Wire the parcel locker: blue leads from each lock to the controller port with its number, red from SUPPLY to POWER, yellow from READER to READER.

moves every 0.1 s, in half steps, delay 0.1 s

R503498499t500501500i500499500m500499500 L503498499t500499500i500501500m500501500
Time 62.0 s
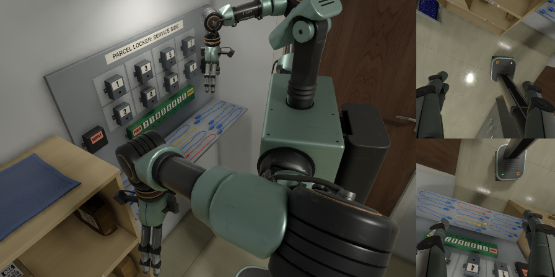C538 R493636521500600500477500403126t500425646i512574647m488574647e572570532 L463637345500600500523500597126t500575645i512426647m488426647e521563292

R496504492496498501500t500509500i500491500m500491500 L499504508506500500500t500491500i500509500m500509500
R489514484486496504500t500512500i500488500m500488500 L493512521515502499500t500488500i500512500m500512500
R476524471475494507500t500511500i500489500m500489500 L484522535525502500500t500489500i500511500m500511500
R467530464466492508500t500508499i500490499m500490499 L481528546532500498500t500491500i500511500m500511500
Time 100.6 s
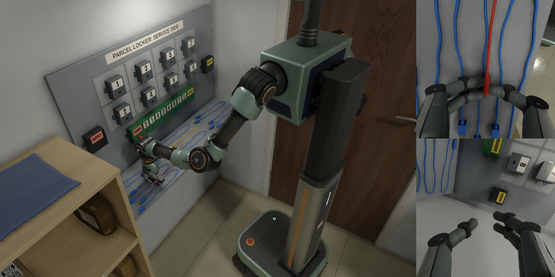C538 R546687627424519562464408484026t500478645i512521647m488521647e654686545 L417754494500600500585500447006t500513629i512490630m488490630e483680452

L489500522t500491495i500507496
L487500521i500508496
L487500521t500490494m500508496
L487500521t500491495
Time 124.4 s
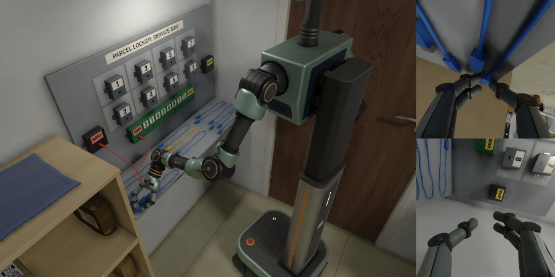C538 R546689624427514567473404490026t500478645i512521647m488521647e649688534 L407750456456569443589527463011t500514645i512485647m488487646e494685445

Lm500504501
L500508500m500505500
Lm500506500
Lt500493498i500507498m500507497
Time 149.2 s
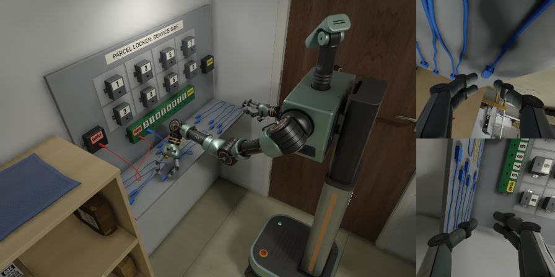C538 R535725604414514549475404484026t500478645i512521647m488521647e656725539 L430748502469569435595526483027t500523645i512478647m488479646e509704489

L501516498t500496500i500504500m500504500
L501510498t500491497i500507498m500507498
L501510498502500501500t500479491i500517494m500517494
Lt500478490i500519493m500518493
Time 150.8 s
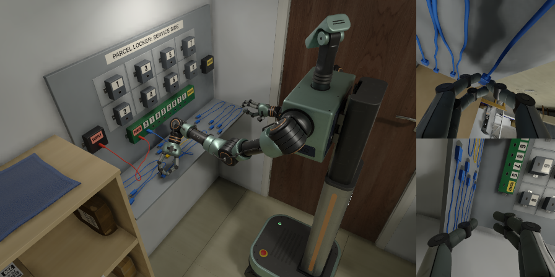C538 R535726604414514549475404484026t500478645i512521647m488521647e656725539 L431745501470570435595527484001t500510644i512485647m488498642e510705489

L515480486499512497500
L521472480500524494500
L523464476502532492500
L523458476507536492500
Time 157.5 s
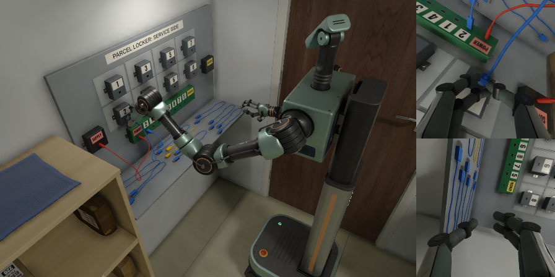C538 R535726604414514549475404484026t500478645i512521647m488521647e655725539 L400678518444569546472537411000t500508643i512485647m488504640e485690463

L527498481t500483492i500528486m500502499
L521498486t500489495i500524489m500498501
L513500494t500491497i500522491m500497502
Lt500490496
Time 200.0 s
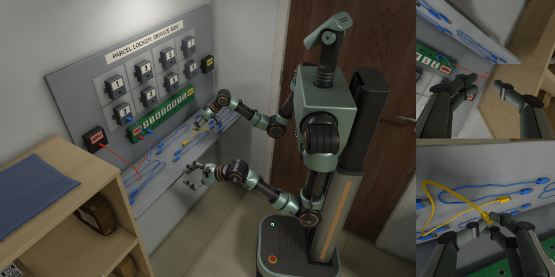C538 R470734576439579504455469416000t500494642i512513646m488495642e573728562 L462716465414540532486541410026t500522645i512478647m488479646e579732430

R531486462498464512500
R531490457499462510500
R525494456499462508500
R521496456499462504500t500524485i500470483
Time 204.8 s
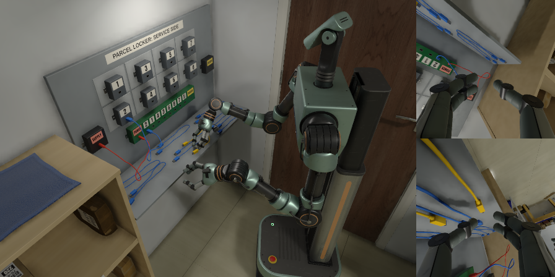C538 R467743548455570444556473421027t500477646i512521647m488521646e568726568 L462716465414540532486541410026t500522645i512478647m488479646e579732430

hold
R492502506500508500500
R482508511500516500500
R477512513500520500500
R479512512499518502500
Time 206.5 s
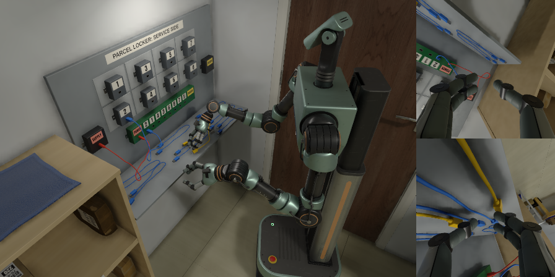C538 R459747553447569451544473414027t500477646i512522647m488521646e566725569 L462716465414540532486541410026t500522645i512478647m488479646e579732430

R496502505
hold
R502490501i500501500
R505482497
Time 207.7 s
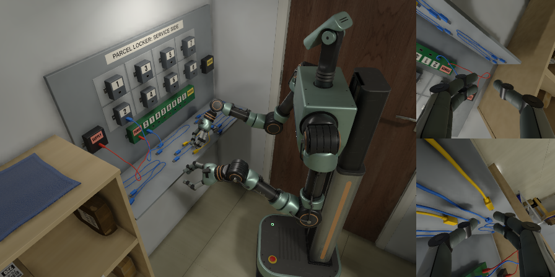C538 R464744551447569451544473414027t500477646i512521647m488521646e570727567 L462716465414540532486541410026t500522645i512478647m488479646e579732430

hold
hold
hold
R495502503
R491508503
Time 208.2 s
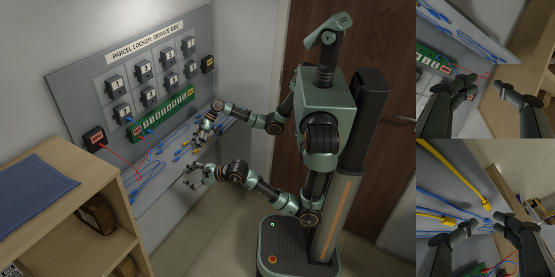C538 R465743550447569451544473414027t500477646i512521647m488521646e571727567 L462716465414540532486541410026t500522645i512478647m488479646e579732430

R486512504
R488514505
R493512502
R499510502
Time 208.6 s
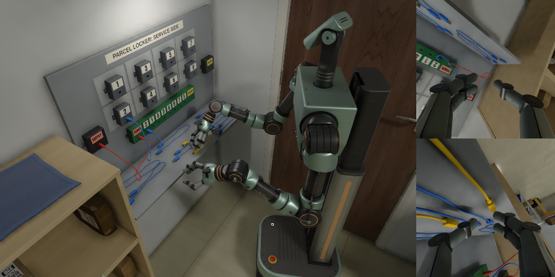C538 R462746551447569451544473414027t500477646i512521647m488521646e569726567 L462716465414540532486541410026t500522645i512478647m488479646e579732430

R502506501
R502506501
R503506499
hold
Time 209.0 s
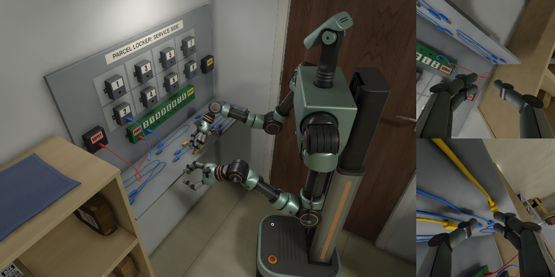C538 R462747551447569451544473414027t500477646i512522647m488521646e569726567 L462715465414540532486541410026t500522645i512478647m488479646e579732430

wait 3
R501506503
R498504506
R495502509
R493502508
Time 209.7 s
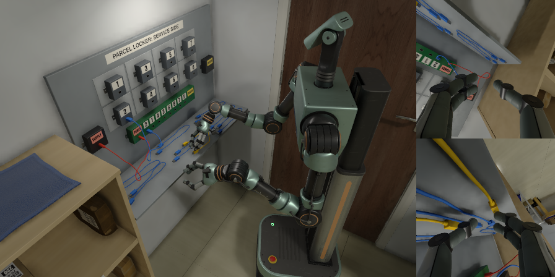C538 R461747552447569450544473415028t500477646i512523647m488521646e569726567 L462716465414540532486541410026t500522645i512478647m488479646e579732430

R493502508i500497500
R495502509
R495504509
R498506508i500497499
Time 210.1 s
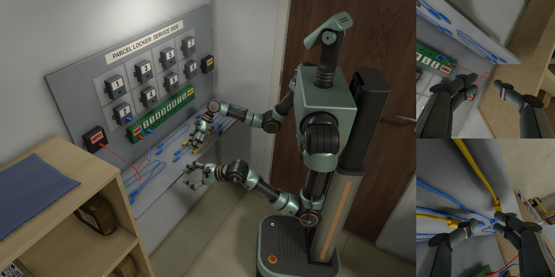C538 R460747553447569450544473415028t500477646i512523647m488521646e567725569 L462716465414540532486541410026t500522645i512478647m488479646e579732430

R498506508
R496504507
R496502505
R497500503i500501501
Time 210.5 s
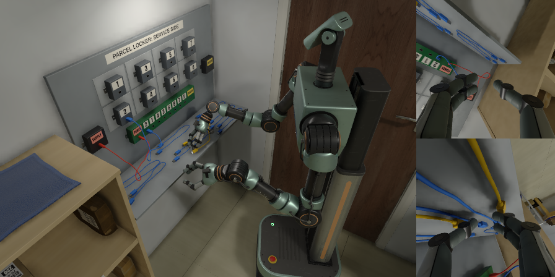C538 R459749555447569451544473414026t500477646i512519646m488521646e566724570 L462716465414540532486541410026t500522645i512478647m488479646e579732430

Ri500502501
hold
Ri500501500
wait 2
R510484495
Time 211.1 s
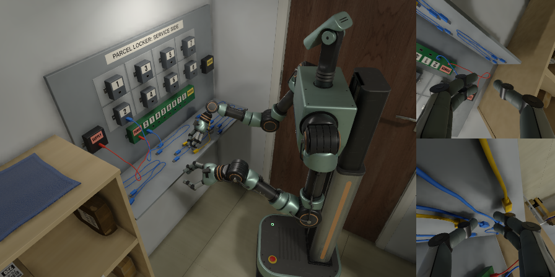C538 R458749555447569451544473414027t500477646i512521647m488521646e566724570 L462716465414540532486541410026t500522645i512478647m488479646e579732430

R516470489
R527470481
R533482475
R538490473
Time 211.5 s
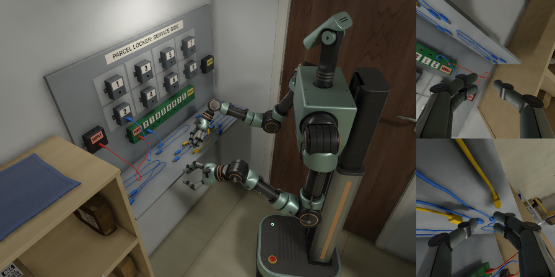C538 R462744553447569451544473414027t500477646i512521647m488521646e567725569 L462716465414540532486541410026t500522645i512478647m488479646e579732430

R534490473
R522492484
R511496493
hold
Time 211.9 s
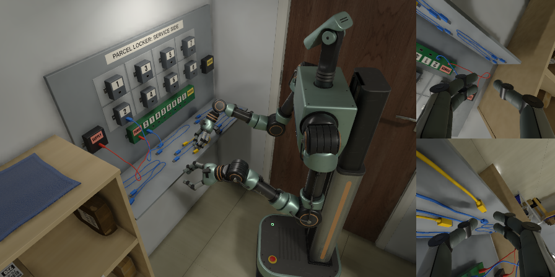C538 R467743548447569451544473414027t500477646i512521647m488521646e573728565 L462716465414540532486541410026t500522645i512478647m488479646e579732430

hold
hold
hold
R499512497507500492500
R497526497514502483500t500501500i500499500
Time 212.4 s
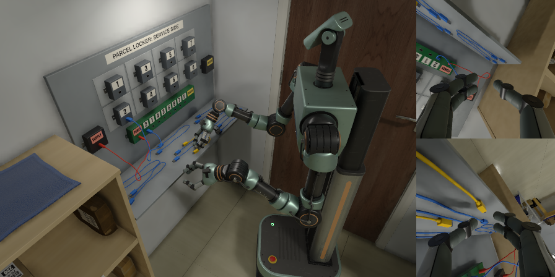C538 R467743548447569451544473414027t500477646i512521647m488521646e573728565 L462716465414540532486541410026t500522645i512478647m488479646e579732430

R499530497513502487500t500505498i500496499m500497499
R501526498t500503500i500497500m500497500
R502518501t500507498i500495499m500495499
R502508501t500517493i500486495m500486495
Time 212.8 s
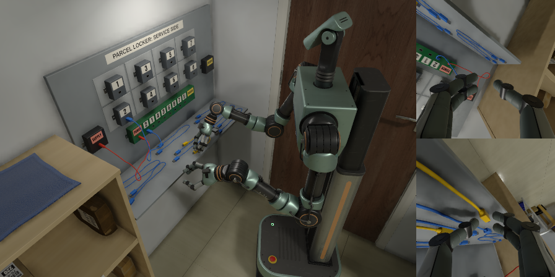C538 R467749548452576456541476412022t500480645i512519646m488520646e570727561 L462716465414540532486541410026t500522645i512478647m488479646e579732430

R502504501t500503499i500497499m500498499
Rt500512496i500490497m500490497
Rt500492504i500505502m500506503
Rt500492503m500503503
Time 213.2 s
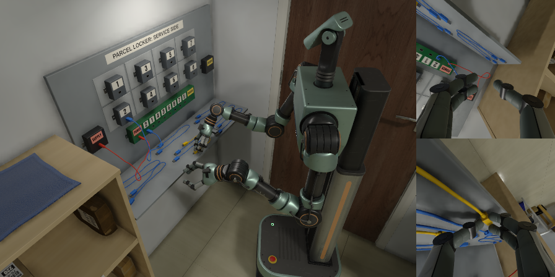C538 R467750548452576456542476412007t500488642i512513645m488512644e570727561 L462716465414540532486541410026t500522645i512478647m488479646e579732430

Rt500492503m500501503
Rm500499502
Rm500497501
Rm500496500
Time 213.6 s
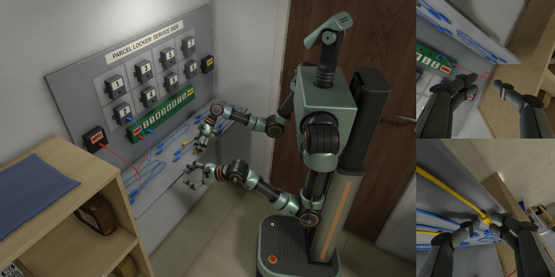C538 R467750548452576456542476412016t500482645i512517646m488513646e570727561 L462716465414540532486541410026t500522645i512478647m488479646e579732430

Rm500496500
Rm500495500
hold
Rm500495500
R502504501m500495500
Rm500495500
Rt500514495i500490497m500490495
Rt500527487i500480492m500480489
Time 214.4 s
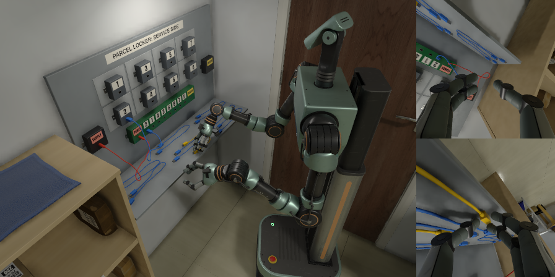C538 R467750548452576456542476412015t500481645i512517646m488508647e570727561 L462716465414540532486541410026t500522645i512478647m488479646e579732430

Rt500535479i500472487m500472483
Rt500528482m500479487
Rt500524485i500474487m500483490
R502500501i500473486
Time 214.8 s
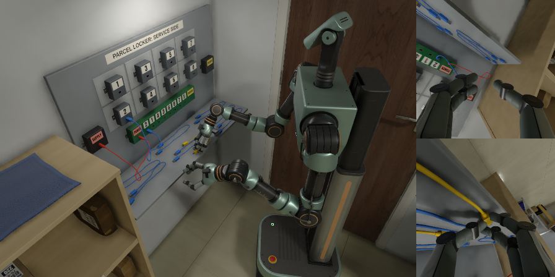C538 R467750548452576456542476412000t500494641i512513645m488497641e570727561 L462716465414540532486541410026t500522645i512478647m488479646e579732430

R502490501
R502480501i500472486
R505468497t500521487i500474487m500485491
R508462494t500516492i500478490m500489495
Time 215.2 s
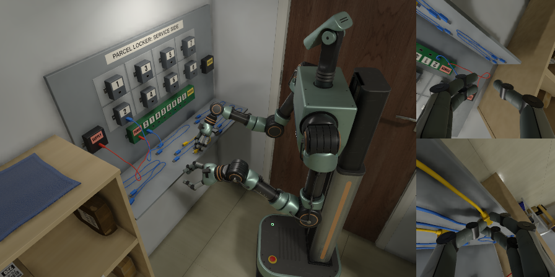C538 R467749548452576456541476412000t500494641i512513645m488496641e570727561 L462716465414540532486541410026t500522645i512478647m488479646e579732430

R508472496t500511495i500482492m500494497
Rt500506498i500487495m500497499
Rt500507497
Rt500509496i500486494m500496498
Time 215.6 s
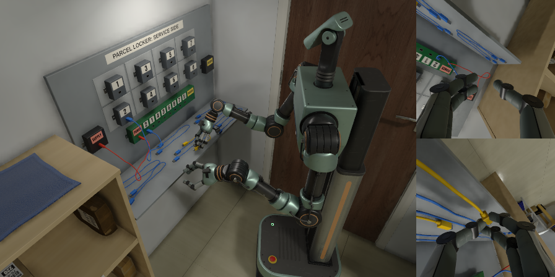C538 R468744548452576456541476412000t500492643i512512645m488497643e569727561 L462716465414540532486541410026t500522645i512478647m488479646e579732430

hold
hold
R528476518507490498500 L528526499497502491500
R556456535509482497500 L556552497495504482500
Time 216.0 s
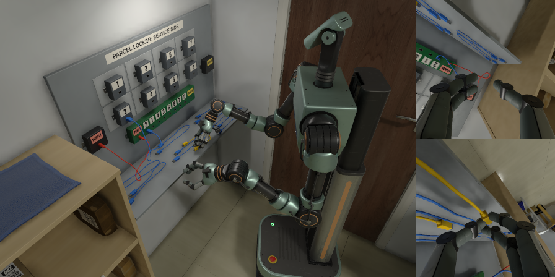C538 R468744548452576456542476412000t500491643i512512645m488497643e569727561 L462716465414540532486541410026t500522645i512478647m488479646e579732430

R565454546496486499500t500512495i500485494m500494497 L573566496495502475500
R557470544479494500500t500515493i500482492m500491495 L573566496497498476500
R541482534469502498500t500518490i500479490m500488493 L570568498499500477500
R527486521467506498500t500521488i500477488m500486492 L564562498500502481500
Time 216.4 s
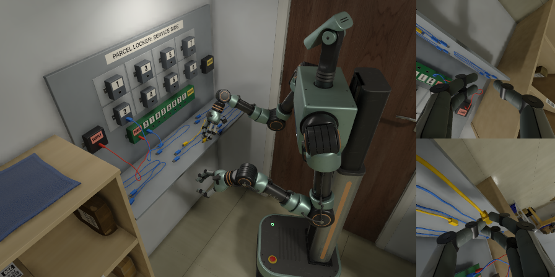C538 R480736556457574449548471417000t500492643i512512646m488497643e575727575 L476730464422555531492540409026t500522645i512478647m488479646e590732429

R514492509477504499500m500487492 L541540497500502487500
Rt500515492i500481491m500492495
Rt500509496i500485494m500496498
hold
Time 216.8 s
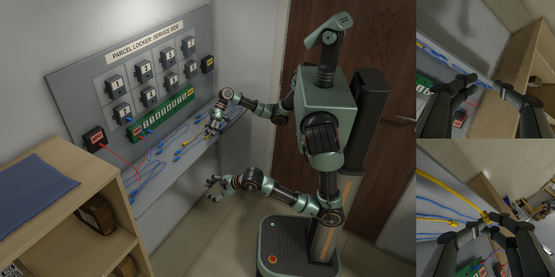C538 R482734558456567440546460421000t500492643i512512645m488496642e581725585 L483737464427560532494541409026t500522645i512478647m488479646e599730428

hold
L503498499
B502501496
B507504485
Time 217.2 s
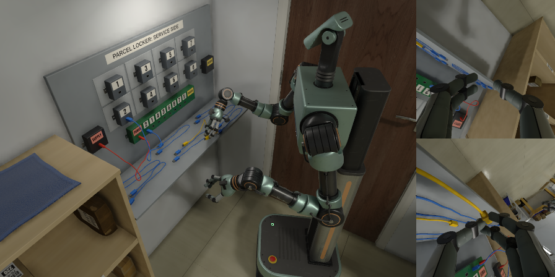C538 R482734558456567440546460421000t500491644i512512646m488496643e581725585 L483737464427560532494541409026t500522645i512478647m488479646e598730428

B514508469
B522511453
B529514440
B533515432
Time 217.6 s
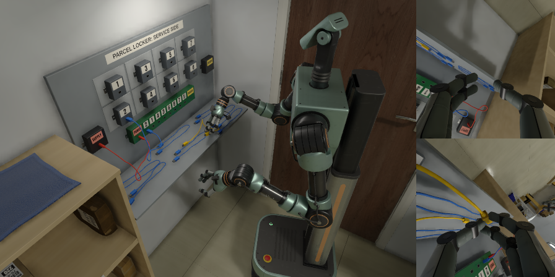C538 R482734568450567445538460417000t500491644i512512646m488496643e583725585 L474737474430560539485541410026t500522645i512478647m488479646e587730427

B535516427
B535516427
B532516431
B527513441
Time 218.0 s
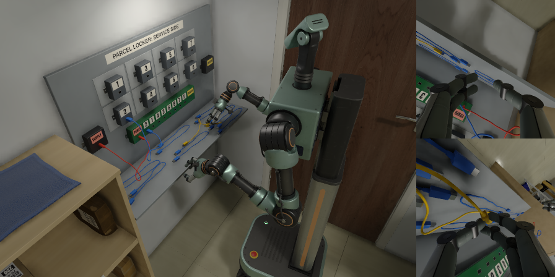C538 R484735589440567456520460411000t500491644i512512646m488496643e586725585 L457737499440560552467541415026t500522645i512478647m488479646e559730429

B521510453
B514507469
B507504485
hold
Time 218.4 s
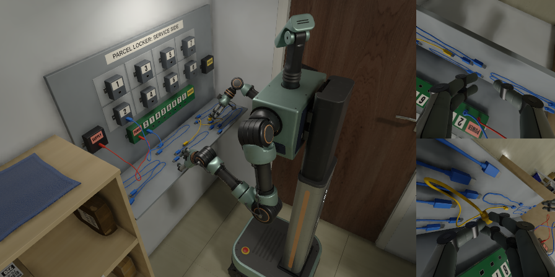C538 R488735600435567464509460409000t500491644i512512646m488496643e590725584 L450737514447560559457541419026t500522645i512478647m488479646e541730433

hold
hold
hold
hold
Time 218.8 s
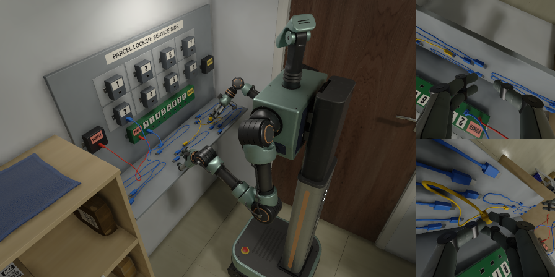C538 R488734600435567464509460409000t500491644i512512646m488496643e590725584 L450737514446560559457541420026t500522645i512478647m488479646e540730433

R500498500493504502500
R502498501484510503500
R502498501475516505500
R502498501471520505500
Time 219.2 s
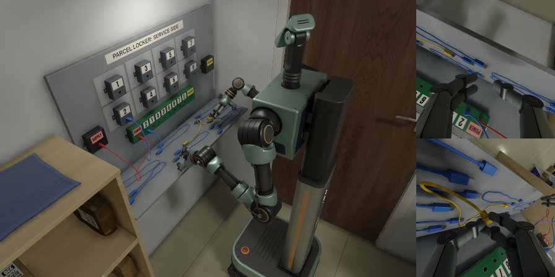C538 R488734601432563462506454412000t500491644i512512646m488496643e591725585 L450737514446560559457541420026t500522645i512478647m488479646e540730434

R499498502468520507500
R499496504468520507500
R496494505468520508500
R496492507468520508500i500484493
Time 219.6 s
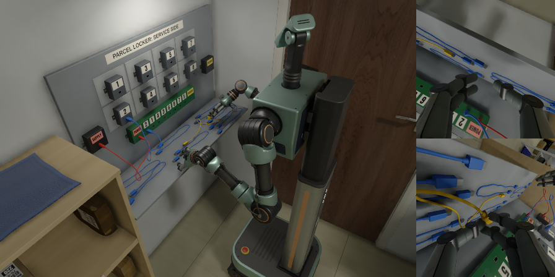C538 R487734601425552460496435424000t500491644i512512646m488496643e597725585 L450737514446560559457541420026t500522645i512478647m488479646e540730434

R492490510467522510500
R492488510467522510500
R492486512469520511500
R489486513471520512500
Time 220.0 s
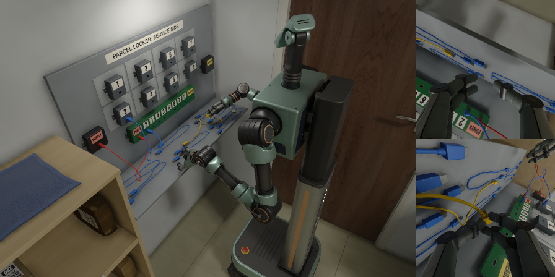C538 R485732604415537462491419442000t500491644i512512646m488496643e601724585 L450737514446560559457541420026t500522645i512478647m488479646e540730434

R486484517471520512500
R487482515470520513500
R489480513470520513500
R492480512468518513500
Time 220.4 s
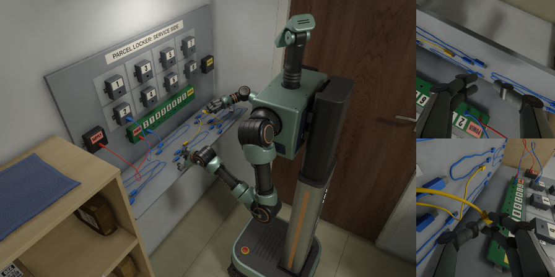C538 R482728607408521468492408462000t500491644i512512646m488496643e603725584 L450737514446560559457541420026t500522645i512478647m488479646e540730434

R497478510467516510500
R504478506465516510500
R513478500466512508500
R518480497464508507500
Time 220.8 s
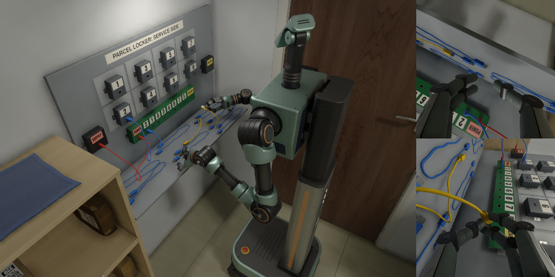C538 R482724610403508476495401485000t500491644i512512646m488496643e605726582 L450737514446560559457541420026t500522645i512478647m488479646e540730434

R521480494463506505500
R524480491461504502500
R523478488462500500500
R518480489463498498500
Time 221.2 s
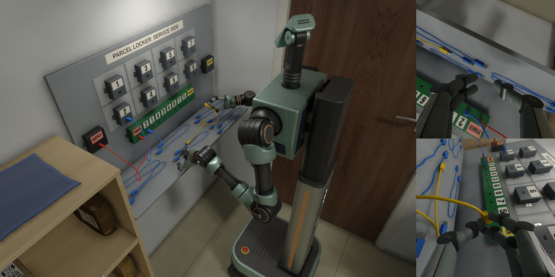C538 R486720609402499478498401513000t500491644i512512646m488496643e611725581 L450737514446560559457541420026t500522645i512478647m488479646e540730434

R508484496463496498500
R494484504463496498500
R465488522471496499500
R444492536482498498500
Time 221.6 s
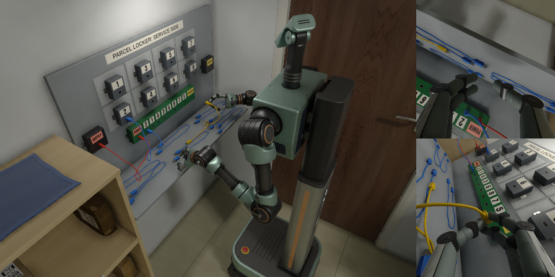C538 R487717609403494477496408538000t500491644i512512646m488496643e612724581 L450737514446560559457541420026t500522645i512478647m488479646e539730434

R445496535
R458498524498498499500
R472498514
R479496512500500500500
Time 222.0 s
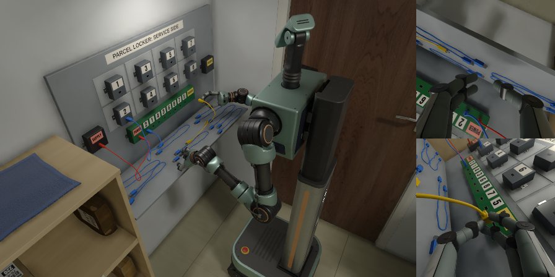C538 R476716616403493476495410543000t500491644i512512646m488496643e599725584 L450737514446560559457541420026t500522645i512478647m488479646e539730434

R484496510
R487496506
R493498502
hold
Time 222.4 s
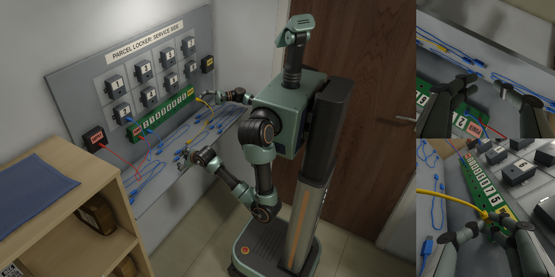C538 R473716618403493476495410543000t500491644i512512646m488496643e593725585 L450737514446560559457541420026t500522645i512478647m488479646e540730434

hold
R503498499
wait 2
R492498506498498499500
R482498509498494499500
